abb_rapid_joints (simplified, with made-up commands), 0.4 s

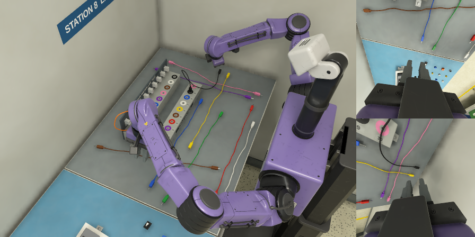R joints 148 57 33 111 -56 -115 38, 480 -416 162, 9 -54 -84, 61 -63 47, 21. L joints 137 42 57 94 -28 -111 -11, 519 238 232, 7 11 -99, -100 -2 -7, 21. Torso joints 699. Base. Camera 149 740 1149, 27 -59 -76, -91 -42 0
T_ROB_R: MoveAbsJ [148.1,57.0,33.3,111.4,-55.9,-114.9,37.6], v10, fine, tool0;
T_ROB_R: g_MoveTo 20.8;
T_ROB_L: MoveAbsJ [137.3,42.0,56.7,94.4,-28.2,-110.9,-10.7], v10, fine, tool0;
T_ROB_L: g_MoveTo 20.8;
Set_torso [699.2];
Set_base [0.0,0.0,0.0];

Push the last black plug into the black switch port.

T_ROB_R: MoveAbsJ [143.9,57.5,31.0,110.4,-60.5,-118.9,22.1], v100, fine, tool0;
Set_base [-0.1,0.0,0.0];
